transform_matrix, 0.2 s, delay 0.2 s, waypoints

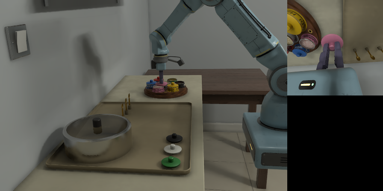R 536 -193 109, 0 1 -100, -11 99 1, 15. Base. Camera 369 1107 457, 18 -94 -30, -98 -18 -5
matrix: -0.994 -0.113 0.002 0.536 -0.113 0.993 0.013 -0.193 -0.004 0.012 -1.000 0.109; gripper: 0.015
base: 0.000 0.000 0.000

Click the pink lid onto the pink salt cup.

matrix: -0.995 -0.102 0.004 0.561 -0.102 0.995 0.005 -0.290 -0.004 0.004 -1.000 0.101; gripper: 0.000
base: 0.000 -0.001 0.000
